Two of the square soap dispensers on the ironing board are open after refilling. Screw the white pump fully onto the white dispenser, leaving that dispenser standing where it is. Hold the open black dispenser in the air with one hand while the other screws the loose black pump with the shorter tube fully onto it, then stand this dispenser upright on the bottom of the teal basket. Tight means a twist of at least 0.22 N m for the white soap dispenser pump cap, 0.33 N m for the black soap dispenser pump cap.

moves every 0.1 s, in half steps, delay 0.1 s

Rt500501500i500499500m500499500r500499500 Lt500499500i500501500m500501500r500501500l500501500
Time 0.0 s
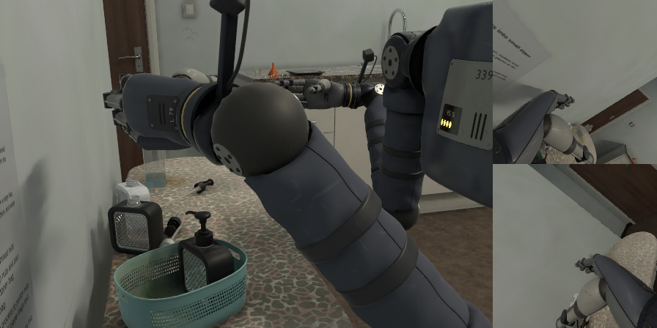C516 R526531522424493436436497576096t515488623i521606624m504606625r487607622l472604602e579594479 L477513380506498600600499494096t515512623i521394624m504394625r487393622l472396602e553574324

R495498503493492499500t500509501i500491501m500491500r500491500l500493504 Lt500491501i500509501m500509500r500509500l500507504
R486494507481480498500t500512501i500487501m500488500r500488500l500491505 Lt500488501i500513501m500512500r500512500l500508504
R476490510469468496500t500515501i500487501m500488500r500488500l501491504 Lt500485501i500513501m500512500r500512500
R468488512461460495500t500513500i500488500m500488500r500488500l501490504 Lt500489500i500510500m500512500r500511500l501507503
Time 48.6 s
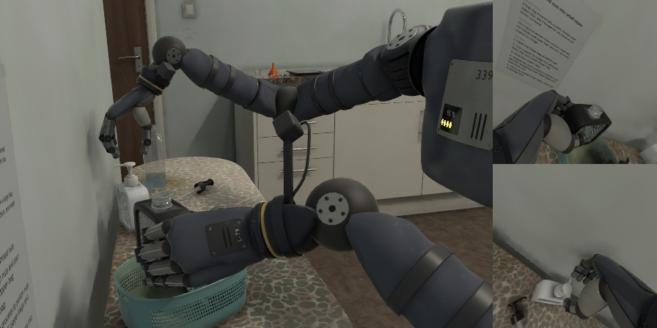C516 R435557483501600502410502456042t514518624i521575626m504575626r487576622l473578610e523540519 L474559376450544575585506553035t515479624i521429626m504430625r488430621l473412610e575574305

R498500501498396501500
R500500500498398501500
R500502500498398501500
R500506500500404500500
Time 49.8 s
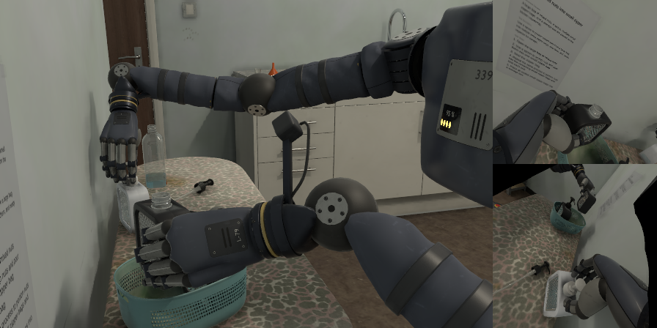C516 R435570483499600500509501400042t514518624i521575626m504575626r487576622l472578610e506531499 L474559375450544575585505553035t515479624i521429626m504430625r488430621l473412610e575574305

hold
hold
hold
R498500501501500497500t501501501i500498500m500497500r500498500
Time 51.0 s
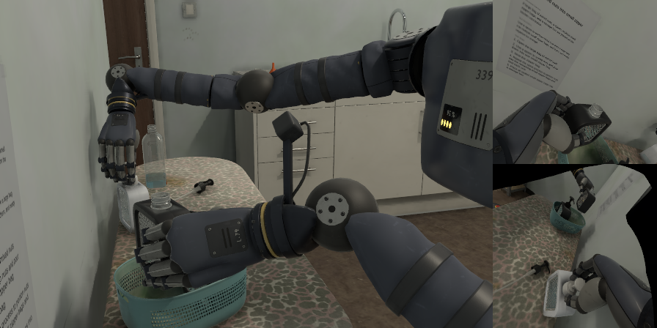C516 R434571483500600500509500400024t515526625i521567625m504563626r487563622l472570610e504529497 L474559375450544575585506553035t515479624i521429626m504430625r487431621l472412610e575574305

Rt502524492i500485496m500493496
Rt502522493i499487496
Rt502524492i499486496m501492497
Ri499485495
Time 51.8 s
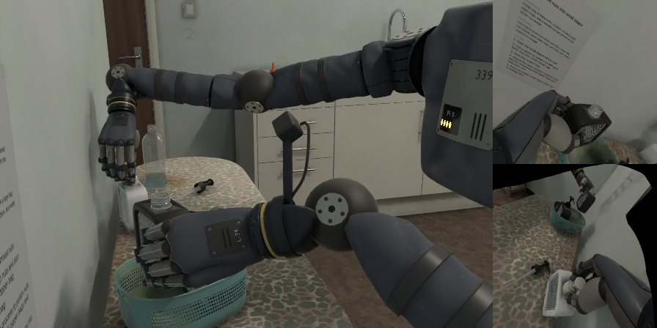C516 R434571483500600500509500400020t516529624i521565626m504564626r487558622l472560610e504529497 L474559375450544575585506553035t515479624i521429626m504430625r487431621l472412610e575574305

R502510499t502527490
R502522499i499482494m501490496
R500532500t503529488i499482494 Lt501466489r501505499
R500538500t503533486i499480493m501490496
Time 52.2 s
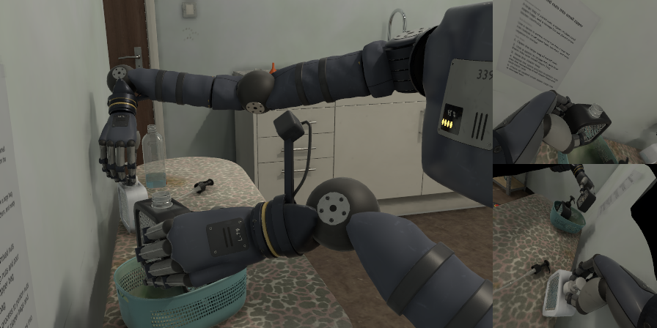C516 R434572483499600500509500400020t515528624i521564625m504563625r487558622l472560610e504530497 L474559375450544575585506553035t515479624i521429626m504430625r487431621l472412610e575574305

R500542500i499481494
R501544502t504534486
L495502503
R498538501501506497500
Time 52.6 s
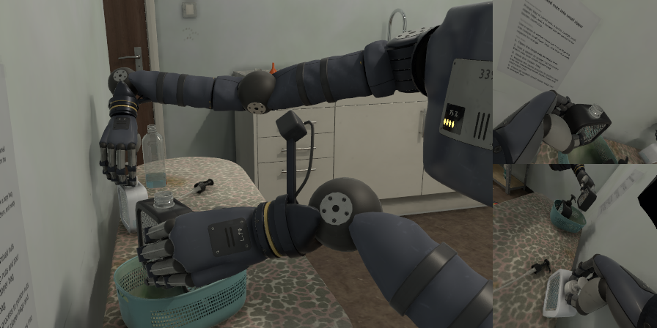C516 R434573483499600500509500400020t515528624i522563625m504562624r487558622l472560610e504530497 L475559375450543575585506553035t515479624i521429626m504430625r487430622l472412610e575574305

R499538503503538496500
R499538503502574495500
R502538504500592496500
R502540504501596497500
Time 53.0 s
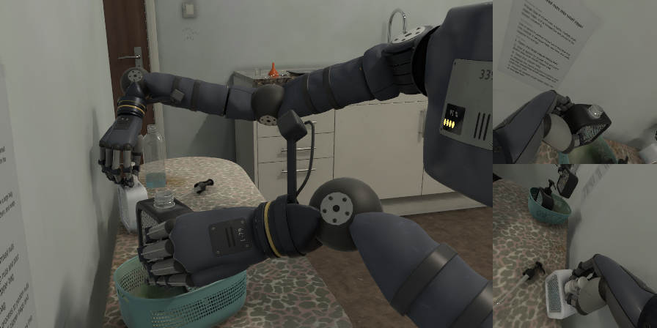C516 R434573483499600500456500410020t515529624i522564625m503563624r487558622l472560610e515542509 L475559375450543575585506553035t515479624i521429626m504430625r487430622l472412610e575574305

R503540501501596497500
R503540501500594496500
R503540501500594496500
R503542501500594496500
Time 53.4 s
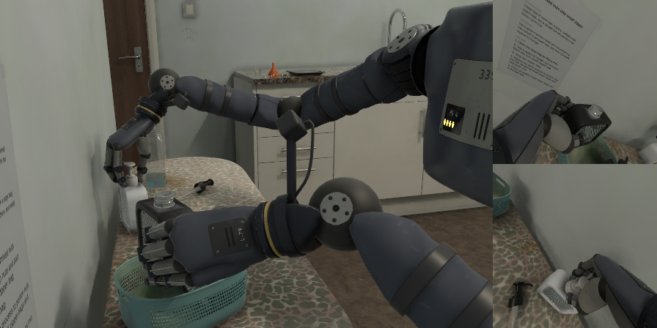C516 R434573483498600500412499452020t513529623i522564625m503564624r487558622l472560610e527548519 L475559375450543575585506553035t515479624i521429626m504430625r487430622l472412610e575574305

R503544501500594496500
R503544501499596494500
R501544502499596494500
R502544504501590493500t513530488
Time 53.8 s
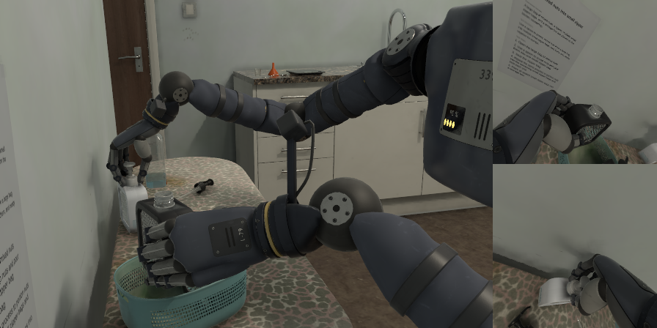C516 R434573482497600499402497520018t503531622i523561625m504567625r487558622l472560610e526552515 L475559375450543575585506553035t515479624i521429626m504430625r487430622l472412610e575574305

R504542507503560492500 L495502503
R505542509
R506542508
hold
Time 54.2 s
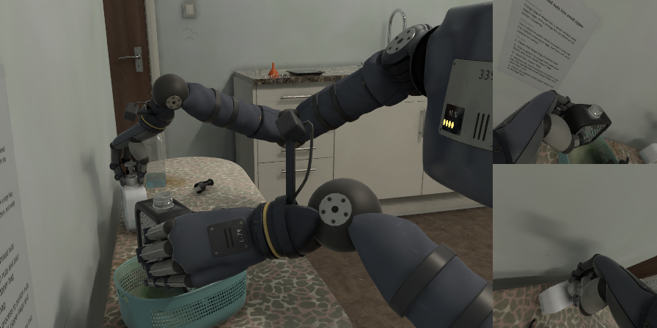C516 R434573482497600500410497543017t501532621i523559624m504567625r487558622l472560610e523554510 L475559375450543575585506553035t515479624i521429626m504430625r487430622l472412610e575574305

R505542506500498491500
R507544505500474491500
R509546504503448492500
R507546505503434492500
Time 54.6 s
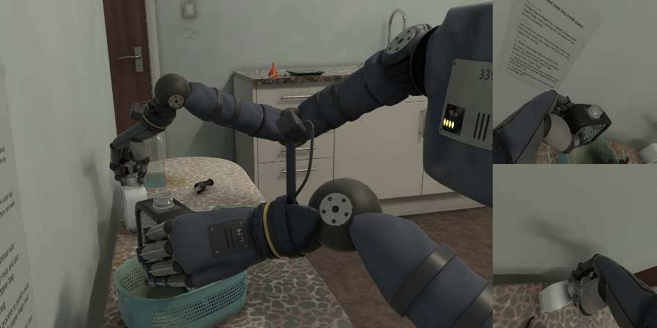C516 R434573482497600501403496525018t504531622i523561625m503567625r487558622l472560610e526553514 L475559375450543575585506553035t515479624i521429626m504430625r487430622l472412610e575574305

R507548505503436492500
R506548503503460492500 L493504504
R504548503500484491500
R503548501
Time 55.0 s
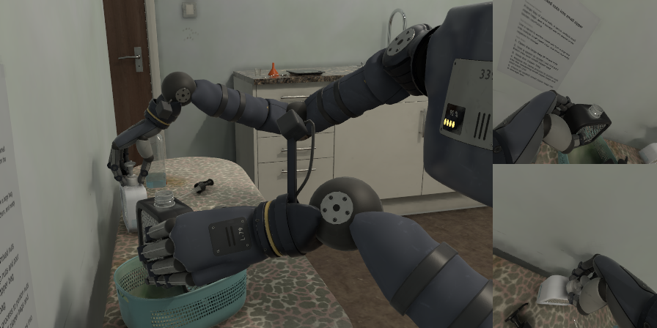C516 R435573483496600502400496495020t511531623i522564626m503566626r487558622l472560610e529550518 L475559375450543575585506553035t515479624i521429626m504430625r487430622l472412610e575574305

R502548499
Rt506524492i498486495m501490497
R504538498t502508498i499495499m500497499
R504526498t500499500i500501500m500501500r500501500l500501500
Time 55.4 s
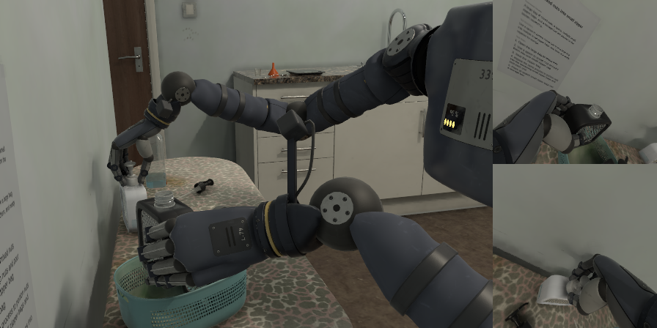C516 R435573483497600501400497495020t510530623i522565625m502567625r487558622l472560610e529550518 L475559375450543575585506553035t515479624i521429626m504430625r487430622l472412610e575575305

R502518499t501498500i500502500m500502500r500503500l500503500
R504512498t501497500i500503500m500503500r500504500l500504500
R504506498t501496500i500505500m500504500r500505500l500505500
R502500499501496497500t502493501i500507501m501506501r500509500l500512500 L500500500
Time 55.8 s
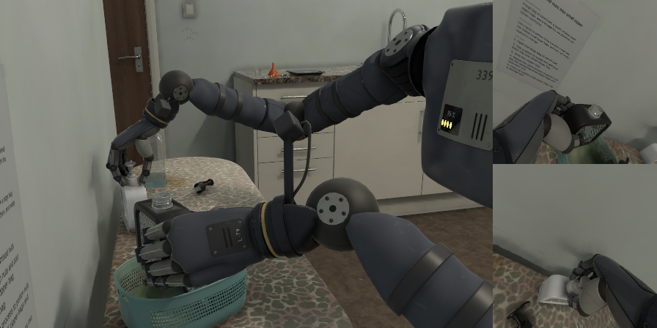C516 R435573483499600502400499494027t511526623i522567625m502570625r487562622l472565610e528550518 L474559376450544575585506553035t515479624i521429626m504430625r487430622l472412610e574575305

R499494503500482496500t503495501i499507500m501506500r500510500l500509500
R498488505499468494500t503497501i499505500m502504500r500508500l500506499
R498486505499468494500i499500500m501500500
R500488504498476496500t501500500m501497500l500501500
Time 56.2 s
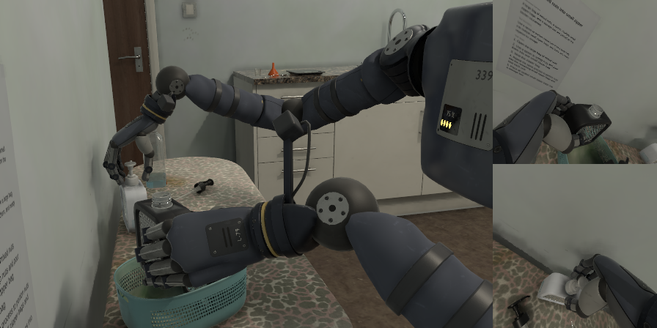C516 R435571484503600502403503476038t514521624i521574625m504575625r487572622l472574609e527548519 L474559376450544575585506553035t515479624i521429626m504430625r487430622l472412610e575574305

R499494503499486498500i500498500m500497500
R499496503500492500500t501500500
hold
hold
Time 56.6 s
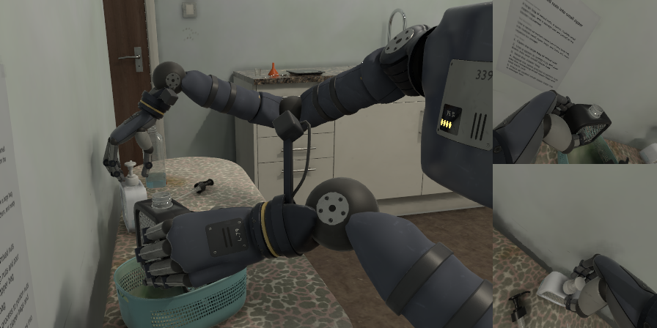C516 R435570484503600501405504469036t515521624i521572625m504572625r487573622l472575609e526547519 L474559376450544575585506553035t515479624i521429626m504430625r487430622l472412610e575574305

hold
R500502500499500503500t500504500i500495500m500495500r500494500l500495500
R498502501498500505500
R498500501498500505500t500504500i500495500m500495500r500494500l500495500
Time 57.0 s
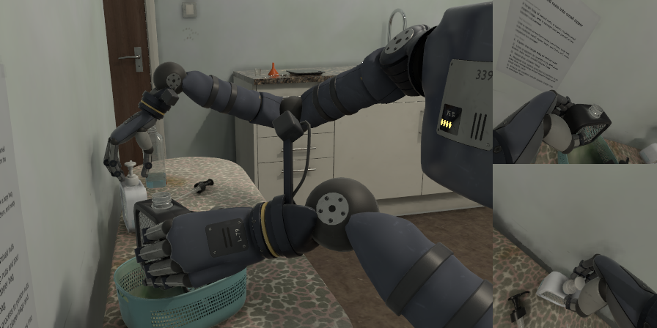C516 R435570484501600501405501469029t515524624i521569625m504568625r487568622l472571609e527547519 L474559376450544575585506553035t515479624i521429626m504430625r487430622l472412610e575574305

Rt500503500i500501500m500495500r500494500l500495500
Rt500503500m500495500r500494500l500495500 L500500500
Rt500503500m500495500r500494500l500494500
Rt500504500m500500499r500494500l500494500
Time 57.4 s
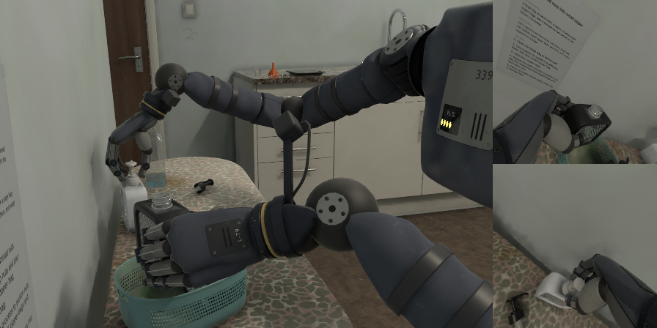C516 R434570484500600500405500469025t515527624i521569625m504564626r487561622l472564609e527547519 L474560376450544575585505553035t515479624i521429626m504430625r487430622l472412610e575574305

Rt501508498i500495499m500497498r501500500l500498500
Rt501515496i499491498m500495498
Rt501517494i499489497m500492497
Rt502519493i499489497m501491497
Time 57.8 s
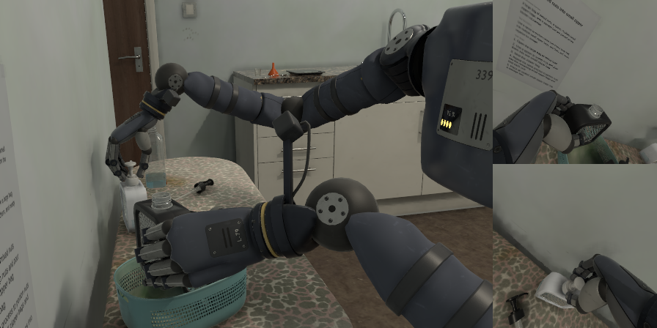C516 R434570484500600500405500469015t515534622i521566625m504563625r488561622l472562609e527547519 L474559376450544575585506553035t515479624i521429626m504430625r487430622l472412610e575574305

Rt501512496i500492498m501493497
Rt501508498i500495499m500495499r500499500l500499500
Rt501509497
R500500500500500500500t501510497i500495499
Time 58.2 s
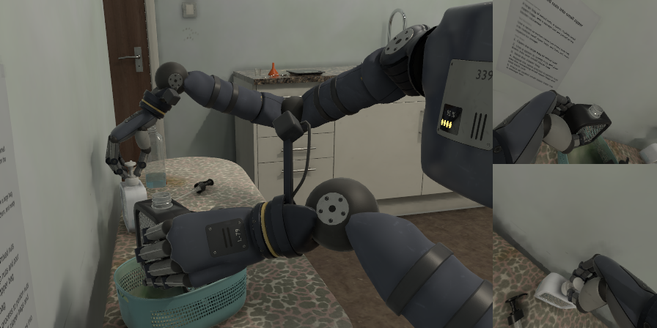C516 R434570484500600500405500469012t516535622i521562624m504562625r488560622l472562609e527547519 L474559376450544575585506553035t515479624i521429626m504430625r487430622l472412610e575574305

Rt501511496m501495498
Rt501513496i500494499m501494498
Rt501514495i500494498
Rt501512496m500495498
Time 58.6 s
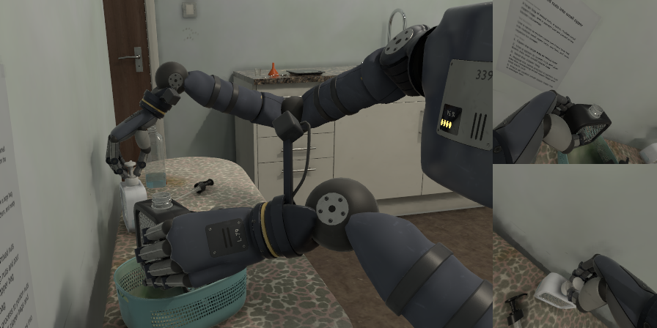C516 R434569484499600500405500469011t516536622i521562624m504562626r488560622l472561609e527547519 L474559376450544575585506553035t515479624i521429626m504430625r487430622l472412610e575574305

R502506499t500504498i499499499m500499498r499504500l500504500
R502510499t500493501i500505500m500505499r499509500l500508500
Rt500487502i500507501m500508500r500509500l501509500
Rt500486503i500508502r500507500l501507500 Lt500466488
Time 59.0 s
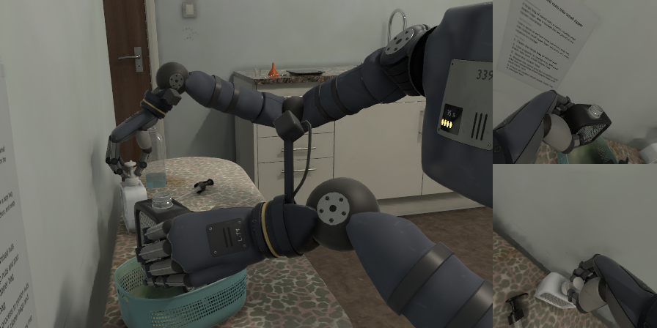C516 R435570484499600500405499469020t515531623i521564624m504567625r487568622l472569610e528547520 L474559376450544575585506553035t515479624i521429626m504430625r487430622l472412610e575574305

Ri500508502
R500508500501500497500t500497500i500508502
Rt500501500i501507502
R498510501i501506501
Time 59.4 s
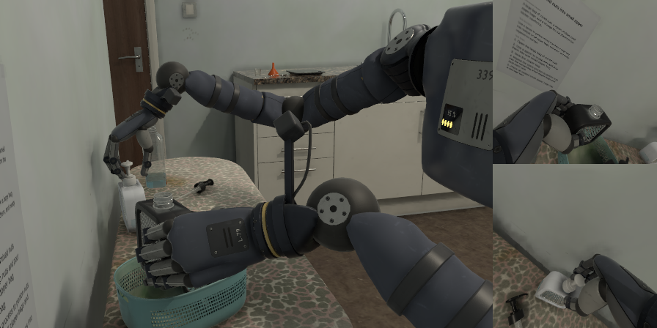C516 R435569484499600500405499469033t515522624i521570625m504570625r487571622l473572610e527547520 L474559375450544575585506553035t514479624i521430626m504430625r487430622l472412610e575574305

R498512501
R500514500
hold
R501516502
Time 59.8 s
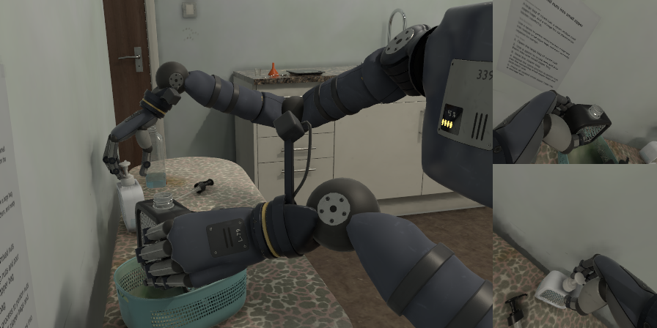C516 R434569484499600500405499469033t515523625i521571625m504571625r487571622l473572610e528547520 L474559375450544575585506553035t514479624i521430626m504430625r487430622l472412610e575574305

Ri500503501
Lt502466489
hold
Rm501499500
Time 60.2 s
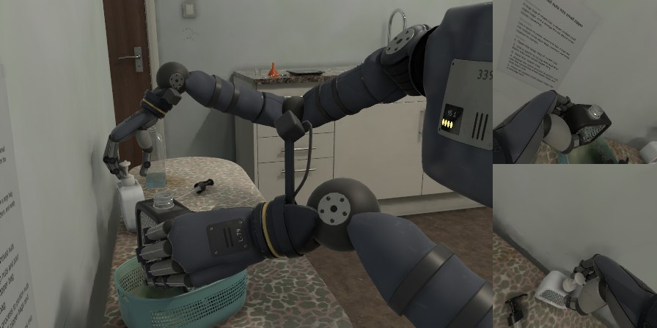C516 R434569484499600500405499469033t515523625i521571625m504571625r487571622l473572610e528547520 L474559375450544575585506553035t514479624i521430626m504430625r487430622l472412610e575574305

R500518500t500506500i500502501m500495500r500494500l500496500
R501524502502500495500i500501500m500498500
R501528502501500493500t500506500m500501500r500494500l500496500
R499528503t500505500r500494500l500495500
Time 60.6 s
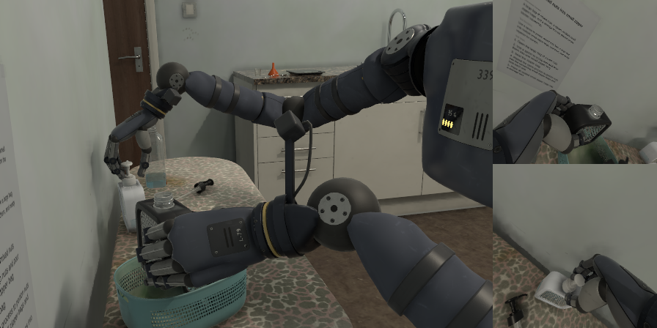C516 R435570484499600500405499469023t515529625i521566624m504569625r487565622l473568610e528547519 L475559375450543575585506553035t514479624i521430626m504430625r487430622l472412610e575574305

Rt500505500r500494500l500495500
Rt500503499i500505502m500499500r500499500l500500499
Rt500507497i500503501m500497499r500504500 Lt503466488
Rt500508497i500502501m500496499l500502500
